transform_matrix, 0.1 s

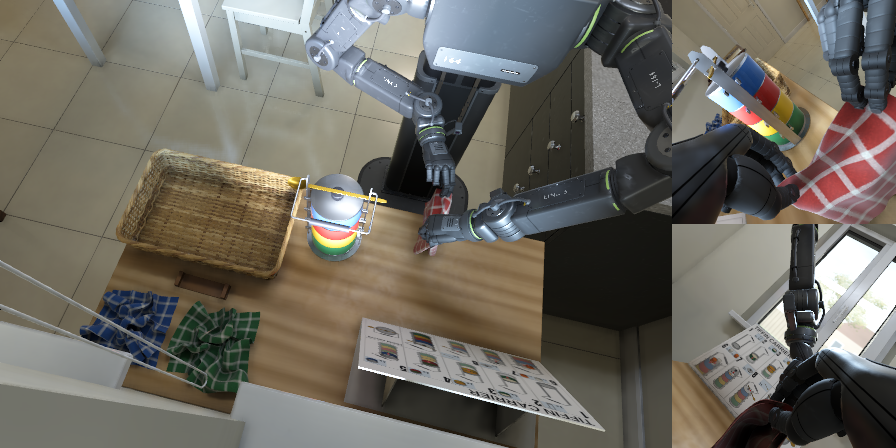R 281 1 156, 67 24 -71, 67 24 71, 0, tips 13 35 102, 19 48 104, 5 47 104, -9 36 47, -18 35 43. L 391 -2 139, 0 0 -100, 3 100 0, 1, tips 13 -35 103, 19 -48 104, 5 -48 104, -8 -36 47, -18 -35 43. Base. Camera 842 -171 1069, -42 -5 -91, -22 97 4
right matrix: -0.339 0.665 0.665 0.281 0.941 0.241 0.238 0.001 -0.002 0.707 -0.708 0.156; gripper: 0.000; thumb: 0.013 0.035 0.102; index: 0.019 0.048 0.104; middle: 0.005 0.047 0.104; ring: -0.009 0.036 0.047; little: -0.018 0.035 0.043
left matrix: -0.999 0.035 -0.002 0.391 0.035 0.999 0.000 -0.002 0.002 0.000 -1.000 0.139; gripper: 0.001; thumb: 0.013 -0.035 0.103; index: 0.019 -0.048 0.104; middle: 0.005 -0.048 0.104; ring: -0.008 -0.036 0.047; little: -0.018 -0.035 0.043
base: 0.000 0.000 0.000

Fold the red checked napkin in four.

right matrix: -0.339 0.665 0.665 0.281 0.941 0.242 0.237 0.001 -0.003 0.706 -0.708 0.156; thumb: 0.014 0.038 0.101; index: 0.019 0.045 0.104; middle: 0.005 0.047 0.103; ring: -0.009 0.036 0.046
left matrix: -0.999 0.035 -0.002 0.391 0.035 0.999 -0.001 -0.003 0.002 -0.001 -1.000 0.139; gripper: 0.000; thumb: 0.013 -0.039 0.101; index: 0.019 -0.045 0.103; middle: 0.005 -0.046 0.103; ring: -0.009 -0.036 0.047
